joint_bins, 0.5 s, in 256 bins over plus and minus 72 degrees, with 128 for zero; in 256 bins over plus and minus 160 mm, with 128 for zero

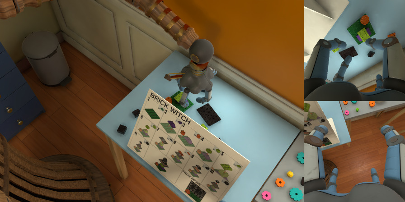R joints 26 16 0 122 19 -112 101, 645 -417 237, 49 9 -87, -36 -89 -29, 195, tips 0 -110 179, 109 0 179, 0 109 179, -109 0 179. L joints 30 81 -108 81 84 -70 -1, 754 142 116, 1 0 -100, -59 81 0, 64, tips 0 59 179, 47 0 179, 0 -25 178, -140 0 161. Torso joints 425. Base. Camera 460 -470 1198, 10 50 -86, 97 -22 -2

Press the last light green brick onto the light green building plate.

128 128 128 128 128 128 128 255 128 128 128 128 128 128 128 128 128 128 128 128 128 129 131 122 130 125 169 85 128 128 128 128 128 128 128 128 128 128 128 128 128 128 128 128
